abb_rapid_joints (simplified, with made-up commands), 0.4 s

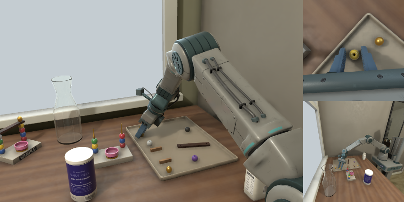R joints -7 58 -16 71 57 44 93, 773 64 23, 34 38 -86, 75 -66 0, 31. Torso joints 488. Base. Camera -185 346 541, 88 -30 -36, -33 -94 -2
MoveAbsJ [-7.0,58.1,-16.1,71.0,56.6,44.2,92.6], v10, fine, tool0;
g_MoveTo 30.8;
Set_torso [488.2];
Set_base [0.0,0.0,0.0];

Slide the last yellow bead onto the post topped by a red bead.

MoveAbsJ [-7.1,57.9,-16.3,71.0,56.5,44.5,92.8], v10, fine, tool0;
g_MoveTo 16.8;
